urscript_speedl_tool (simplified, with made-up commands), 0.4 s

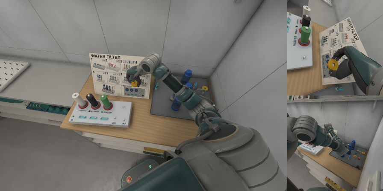R -57 518 444, 1 100 0, -76 1 64, 38, tips 15 18 124, 24 71 125, 6 72 126, -11 43 56, -22 42 51. Base. Head -27 56. Camera 724, 0 83 56, 100 0 0

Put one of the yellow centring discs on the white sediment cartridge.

speedl(in_tool([0.199, 0.138, -0.016, 0.00, -0.01, -0.81]), a=5)
rq_move(192)
set_thumb([0.000, 0.000, 0.000])
set_index([0.000, 0.000, 0.000])
set_middle([0.000, 0.000, 0.000])
set_ring([0.000, 0.000, 0.000])
set_little([0.000, 0.000, 0.000])
set_base([0.000, 0.000, 0.000])
set_head([0.00, 0.00])
